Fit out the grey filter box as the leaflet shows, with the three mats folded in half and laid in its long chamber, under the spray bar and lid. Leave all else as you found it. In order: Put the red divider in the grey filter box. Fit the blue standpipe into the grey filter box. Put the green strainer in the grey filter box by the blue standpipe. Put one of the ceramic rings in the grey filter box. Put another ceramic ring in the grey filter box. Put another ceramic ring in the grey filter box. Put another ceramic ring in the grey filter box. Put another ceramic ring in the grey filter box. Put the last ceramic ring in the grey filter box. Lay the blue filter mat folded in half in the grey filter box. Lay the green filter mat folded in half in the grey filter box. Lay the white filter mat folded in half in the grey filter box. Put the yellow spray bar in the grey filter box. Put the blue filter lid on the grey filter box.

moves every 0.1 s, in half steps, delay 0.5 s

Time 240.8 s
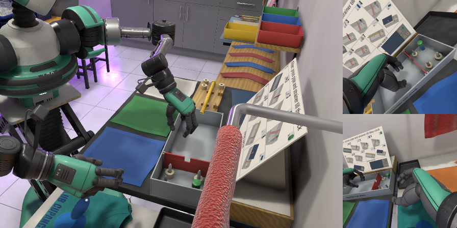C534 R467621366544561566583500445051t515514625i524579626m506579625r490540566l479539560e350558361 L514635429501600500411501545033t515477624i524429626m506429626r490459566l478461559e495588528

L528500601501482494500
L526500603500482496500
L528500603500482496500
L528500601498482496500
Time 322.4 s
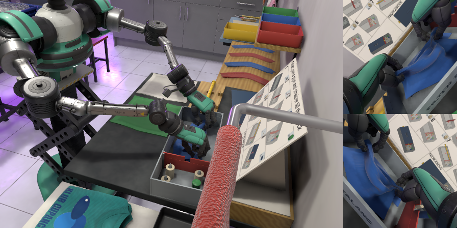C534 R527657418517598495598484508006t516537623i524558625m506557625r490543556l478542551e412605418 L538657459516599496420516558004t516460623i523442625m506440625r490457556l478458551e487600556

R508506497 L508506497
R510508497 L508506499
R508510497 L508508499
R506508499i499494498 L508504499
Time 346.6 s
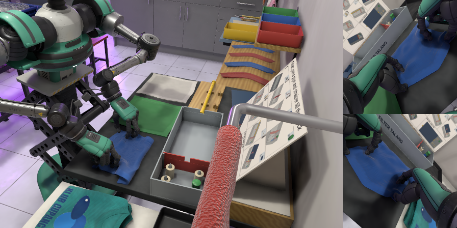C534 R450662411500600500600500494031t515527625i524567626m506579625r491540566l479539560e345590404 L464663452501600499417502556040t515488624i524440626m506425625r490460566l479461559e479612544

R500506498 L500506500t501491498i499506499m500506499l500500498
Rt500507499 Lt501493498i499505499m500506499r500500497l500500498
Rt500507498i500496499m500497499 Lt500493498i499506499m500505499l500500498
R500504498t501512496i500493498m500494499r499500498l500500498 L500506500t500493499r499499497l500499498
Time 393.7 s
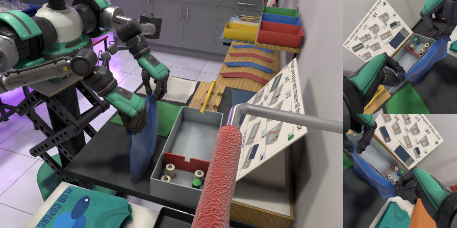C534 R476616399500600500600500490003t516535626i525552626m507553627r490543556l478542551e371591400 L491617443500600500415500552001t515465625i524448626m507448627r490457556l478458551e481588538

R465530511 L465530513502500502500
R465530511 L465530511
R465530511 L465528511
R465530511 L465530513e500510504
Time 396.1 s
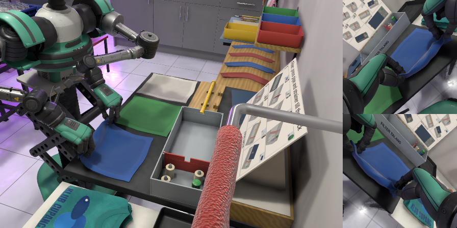C534 R434653414500600500600500490003t516535626i525552626m507553627r490543556l478542551e329581412 L448654457500600500415500552001t515465625i524448626m507448627r490457556l478458551e478609538

R498498502 L498500502
R494500503 L494502503
R485504505 L485504505
R475506508 L475506508
R469508511 L469508511
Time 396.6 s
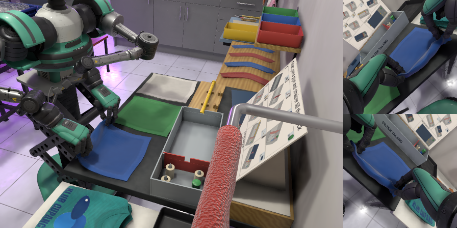C534 R433654414500600500600500490003t516535626i525552626m507553627r490543556l478542551e329580413 L447654457500600500415499552001t515465625i524448626m507448627r490457556l478458551e477609538

R467512511 L469512513
R471516511 L471516511
R477518508 L477516508
R483516504 L483514504
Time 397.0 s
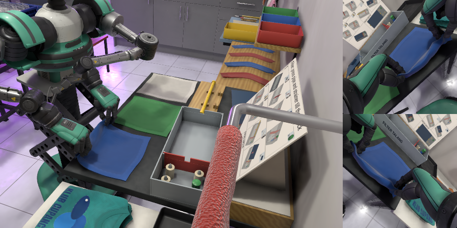C534 R431654415500600500600500490003t516535626i525552626m507553627r490543556l478542551e327580413 L446655458499600500415499552001t515465625i524448626m507448627r490457556l478458551e477610538

hold
R498502502 L498504502
hold
hold
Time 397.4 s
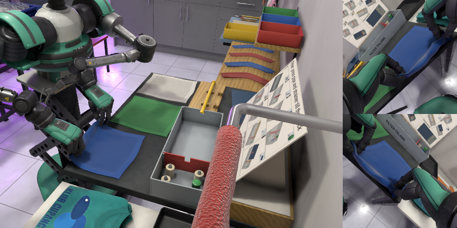C534 R425656417500600500600500490003t516535626i525552626m507553627r490543556l478542551e323576417 L439657460500600500415500552001t515465625i524448626m507448627r490457556l478458551e475612537

hold
Ri497491497 Li498509497
Rt500512496i498499499m499498497r500499502l500500501 Lt501490496i500501499m500501497r500501502l500501501
Rt499494498i500514500m500514499r500498506l500499503 Lt500507499i500485501m500485499r500502506l500501503
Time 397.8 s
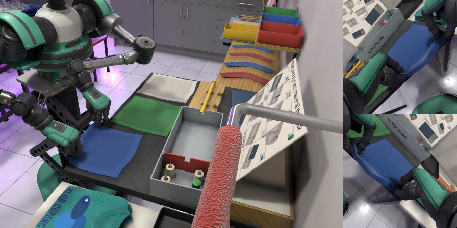C534 R423658417500600500600500490003t516535626i525552626m507553627r490543556l478542551e323576418 L437659461500600500415499552001t515465625i524448626m507448627r490457556l478458551e474614536

Rt499482499i501525500m500524499l501498507 Lt500518499i501476500m500475499l501502507
Rt500479499i500524499m500523499 Lt500521500i500476499m499476499
Rt500485499i499515498m500513499r500500502l500499504 Lt500514500i499486499m500487500r500500502
Rt500495499i499505499m500504500r500500502 Li499495499m500496500r500500502l500500502
Rr500500502l500500501 Lt500501500r500500502l500500502
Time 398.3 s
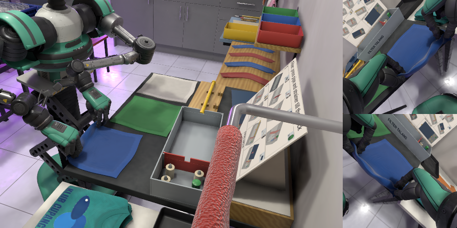C534 R423658417500600500600500490003t516534626i524552626m507554626r490542556l478542551e323576418 L437659461500600500415499552002t515465625i524448626m507448627r490458556l478459551e474614536

Rr500500502 Lr500500502
Rr500500502 Lr500500502
hold
Lr500500501
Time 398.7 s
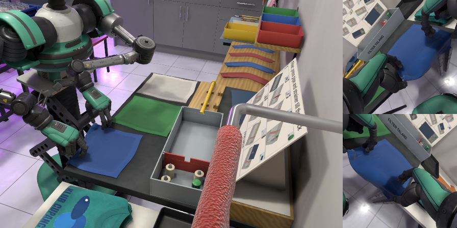C534 R423658417500600500600500490048t515515624i524578625m507579625r490541563l479539558e323576418 L437659461500600500415499552048t515484624i524422626m506422625r490459563l479461558e474614536

Rr500500501
hold
hold
hold
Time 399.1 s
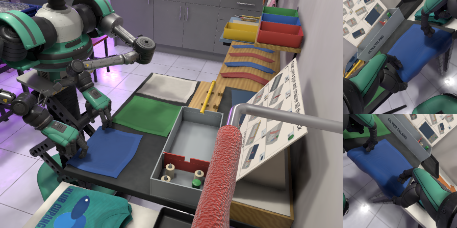C534 R423658417500600500600500490049t515515624i524578625m507579625r490540565l478539559e323576418 L437659461500600500415499552048t515485624i524422625m506421625r490460565l479461560e474614536

hold
hold
R500490500 L500490500e502488498
R502478498 L502478498
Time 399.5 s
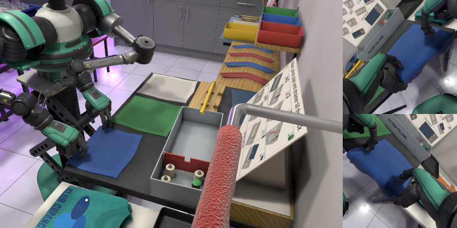C534 R423658417500600500600500490049t515515624i524578625m507579625r490540566l479539559e323576418 L437659461500600500415499552048t515485624i524422625m506421625r490460566l479461560e474614536

R506464497 L504466498
R513462495 L510464497
R525472490502504500500 L523472492498498500500
R538488486502506498500 L533486487498494500500
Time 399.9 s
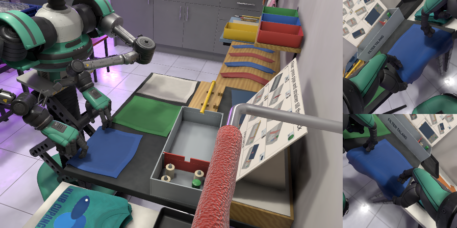C534 R423658417500600500600500490049t515515624i524578625m507579625r490540566l479539559e323576418 L437659461500600500415499552048t515485624i524422625m506421625r490460566l479461560e474614536

R544500482504506498500 L540500484498494502500
R548506483504506500500 L544506482496494502500
R550508483504506500500 L546510482496492502500
R548508483502508500500 L546510484496492502500
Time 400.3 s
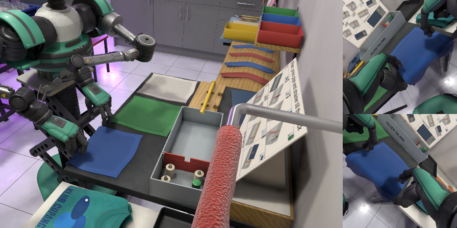C534 R424653417500600500600500490049t515515624i524578625m507579625r490540566l479539559e322575418 L438653460500600500415499552048t515485624i524422625m506421625r490460566l479461560e475611536

R540506484 L538506486e507494507
R529504489500504498500 L527504489498496500500
R515500495 L515502495
hold
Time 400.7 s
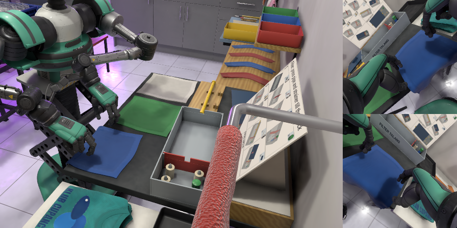C534 R433652413500600503599500486049t515515624i524578625m507579625r490540566l479539559e328579413 L446652457499600499413500549048t515485624i524422625m506421625r490460566l479461560e477610538

R500498500500500500500
hold
R500500500
R498502502
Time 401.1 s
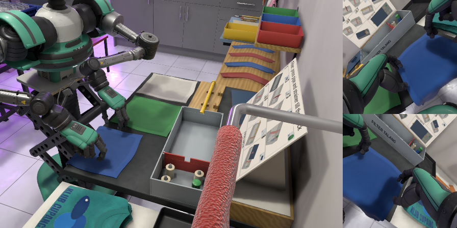C534 R441653410500600504598500482049t515515624i524578625m507579625r490540566l479539559e335584408 L454654454498600497411500545048t515485624i524422625m506421625r490460566l479461560e478610539

R494506501 L496504500
R490510503 L490510501
R481516504 L481516504
R477520506 L477522506498500498500
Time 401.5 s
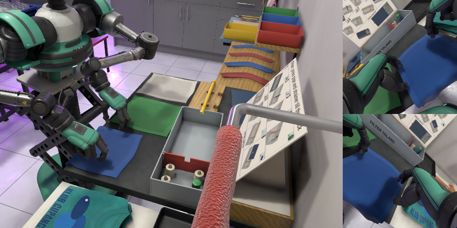C534 R442653410501600504598500482049t515515624i524578625m507579625r490540566l479539559e336584408 L454654454498600496411500545048t515485624i524422625m506421625r490460566l479461560e478610540

R475524506500500498500 L475524506
R475524506 L477524506
R480520504 L480520504
R486514503 L486514503
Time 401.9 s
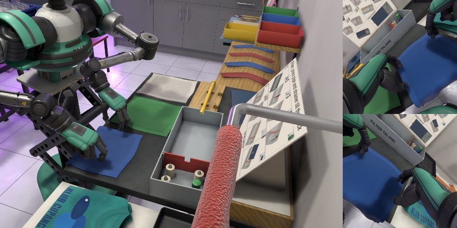C534 R441654410501600504598500482049t515515624i524578625m507579625r490540566l479539559e335584408 L454655454498600496411500545048t515485624i524422625m506421625r490460566l479461560e478610539

hold
R498502502 L498502502
hold
hold
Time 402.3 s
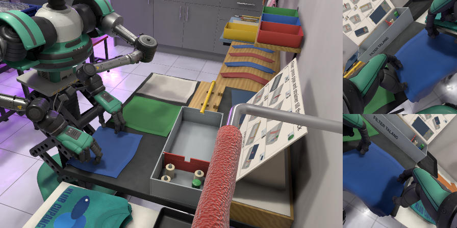C534 R436659411502600504598499482049t515515624i524578625m507579625r490540566l479539559e332582410 L449660455499600496411501545048t515485624i524422625m506421625r490460566l479461560e476613538

hold
L500500500
R500502500 L500502500
R500504500 L500504500
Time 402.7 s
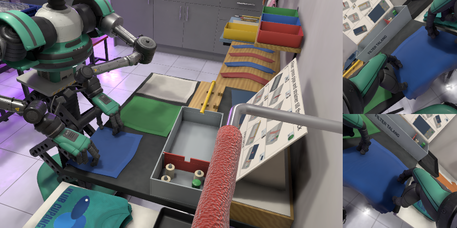C534 R434661412502600504598499482049t515515624i524578625m507579625r490540566l479539559e332581411 L447662455499600496411501545048t515485624i524422625m506421625r490460566l479461560e475614538

R500504500 L500506500
R500504500 L500506500
R500504500 L500506500
R500504500 L500504500
R500504500 L500506500
R500504500t500500501
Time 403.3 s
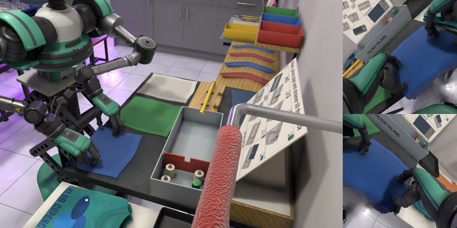C534 R434661412502600504598499482049t515515624i524578625m507579625r490540566l479539559e332582410 L447663455499600496411501545048t515485624i524422625m506421625r490460566l479461560e475614538

Rm500499500 L500504500
hold
L500504500500500498500
Rm499500500
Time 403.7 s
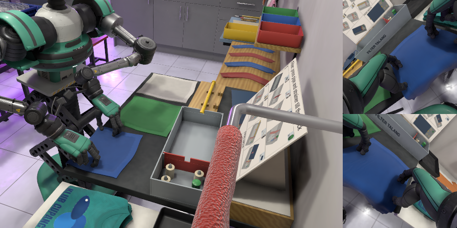C534 R434662412502600504598499482049t515515624i524578625m507579625r490540566l479539559e332582410 L447663455499600496411501545048t515485624i524422625m506422625r490460566l479461560e475615538

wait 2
L500504500500500502500
hold
R498504500t500500499 L502504500502500502500
Rm500499501
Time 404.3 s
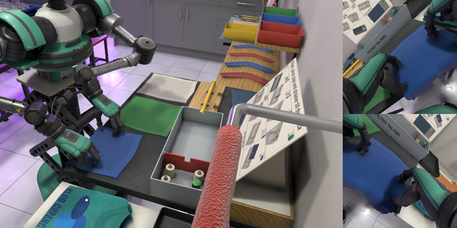C534 R434662412502600504598499482048t515515625i524578625m506579625r490540566l479539559e332582410 L447663455500600495411502545048t515485624i524422625m506422625r490460566l479461560e475615538

L500504500
Rt501500500 Lm499500500
hold
hold
Rt500505501i500495500m500494500 Lt500495500i500505500m500505500
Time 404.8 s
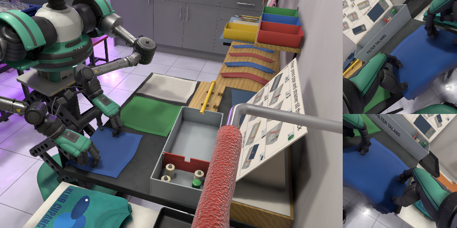C534 R434662412502600504598499482048t515515625i524578625m506579625r490540566l479539559e332582410 L447663455499600496411501545048t515485624i524422625m506422625r490460566l479461560e475615538

hold
Rt500505500i500495500 L500506500
Rt500506499i500495500m500499499 Lt500495500i500504500m500505500
Ri500495500 Li500504500m500502500
R500504500t500505500i500495500 L500504502t500495500i500504500m500501500
Rt500505500i500494500 Lt500494500i500504500
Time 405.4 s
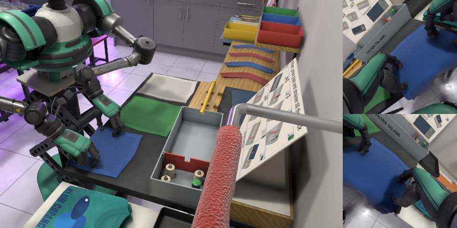C534 R434662412502600504598499482047t515516625i524576625m506578626r490540566l479539559e332582410 L447663455499600496411501545046t515484624i524424625m506422625r490460566l479461560e475615538

Ri500494500 Lt500494500i500505500m500501500
Rt500506500i500494500 L502506500t500493500i500505500
Ri500493499 Li500505500m500501500
Rt500502499i500492499 Lt500497499i500505500
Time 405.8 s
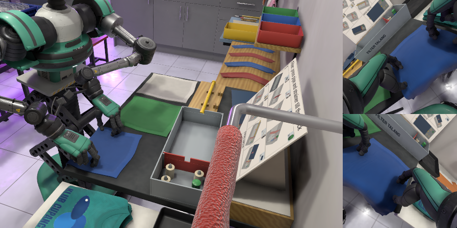C534 R434662412502600504598499482041t515518624i524571626m506578625r490540566l479539559e332582410 L447663455499600496411501545043t515483625i524428625m506423626r490460566l479461560e475615538

Ri499493499 Li500505500
Ri499495500 L502504500i500506500
Rt501501500i500495500 Lt500498500i500506500
Ri500495500m500501500 L500506500i500506500
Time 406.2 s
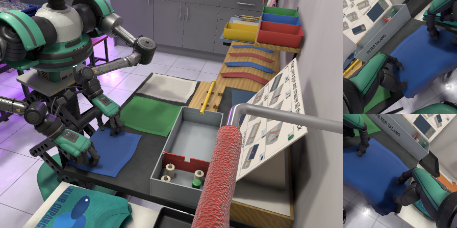C534 R434662412502600504598499482038t515519625i524565626m506577625r490540566l479539559e332582410 L447663455499600496411501545038t515481625i524433625m506422626r490460566l479461560e475615538

Ri500494499 Li500507500
Ri500494499 Li499507500
Ri500494500 Li499508499
Ri499495500 L500504500i499509498
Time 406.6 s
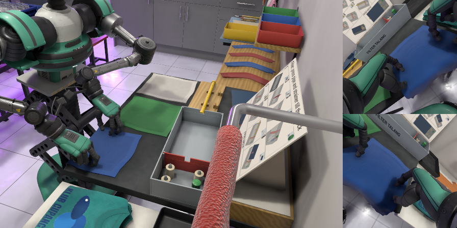C534 R434662412502600504598499482034t514518624i524558626m506577625r490540566l479539559e332582410 L447663455499600496411501545035t515481625i524439626m506422625r490460566l479461560e475615538

R500504500i499495499 Lt501491499i499506498m500503500l500500499
Rt501508499i499497499m500498500r500500499 L500506500t501485497i498506497m500506498r500500497l500500497
Rt501514498i499496498m500495499r500500497l500500498 Lt502481496i498505497m500509498l501500497
Rt502518497i498495498m500493499l501500497 Lt501485496i499503498m500509498r500500497
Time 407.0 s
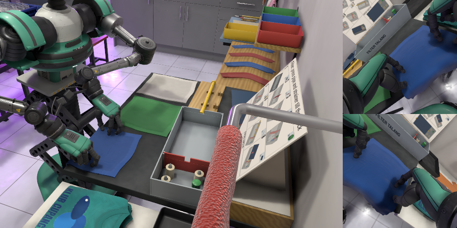C534 R434662412502600504598499482032t515518624i524552625m506577625r490540566l479539559e332582410 L447663455499600496411501545032t515481625i524445627m506423625r490460566l479461560e475615538

Rt501516497m500492499r500500497 Lt501490498r500500497l501499498
Rt501512497i500498499m500493499r500500497l501501498 Lt501491498i500501500m500505500l501500498
Ri500498499m500494499r500500497l500500498 L500504502t501491498m500505500r500500497l500500498
Rt501508498m500495499r500500497l500500498 Lt501490497i500502499m500505499r500500497l500500498
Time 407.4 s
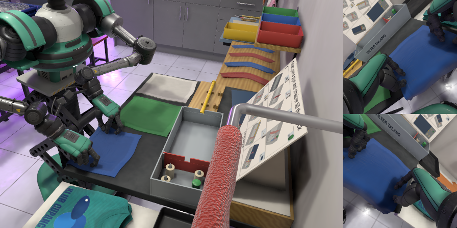C534 R434662412502600504598499482025t515521624i523545624m506576625r490540565l478539559e332582410 L447664455499600496411501545013t515470623i521458623m506427624r490460563l479461557e475615538

R498504500m500495499r500500497l500500498 Lt501491498m500505499l500500498
Rt501509498l500501498 Lr500499497l500499498
Rm500496499r500501498l500501498 L500506500m500504499l500499498
Rm500496500r500501498l500501498 Lt501491497m499505499
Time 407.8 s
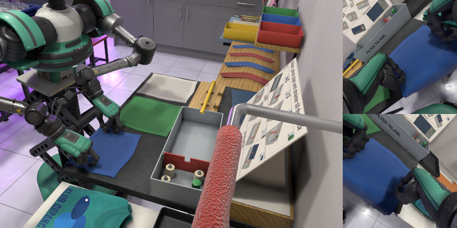C534 R434662412502600504598499482008t515533622i522542623m506570624r490540562l479540556e332582410 L447664455499600496411501545008t515467623i522457623m506431624r490460561l479460555e475615538

Rt501509498 L500504500r499499499l500499499
R500504498m500497500r499501499l500501499
Rt501509498m500496499 Lr499498499
Rr500501499 L502506500
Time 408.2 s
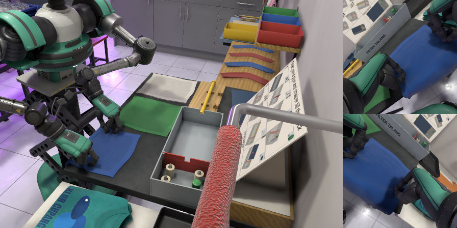C534 R434663412502600504598499482006t515534622i522542623m506567623r490540558l479540553e332582410 L447664455499600496411501545005t515464623i523456623m507433624r490459557l479460552e475615538

Rt501510497r500502499
R500502498
hold
R500504498 Lt501491498
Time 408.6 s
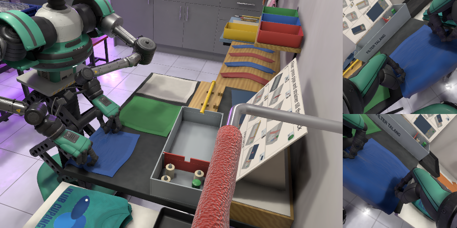C534 R434663412502600504598499482005t515534623i522542623m507565624r490542557l478542551e332582410 L447664455499600496411501545003t515464622i523456623m506435623r490458556l478459551e475615538

hold
hold
hold
Lt501491497m500503500
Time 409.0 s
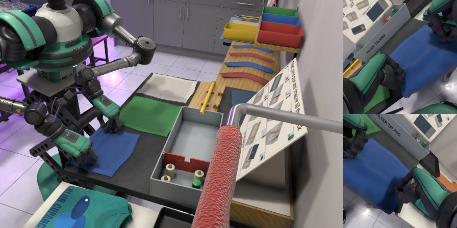C534 R434662412502600504598499482003t515535623i523543623m507563623r490543556l478542551e332582410 L447664455499600496411501545003t515464622i523456623m506435623r490457556l478458551e475615538

hold
hold
Lt501490497
Lm500503499
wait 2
R500486496496496502500 L502490502504506498500
R501474494492490503500 L502476502508510497500
R501476494492492501500m499498500 L502476502506508497500
Lm500501500
Rt501498502i501503502m500502503r500497510l501497509
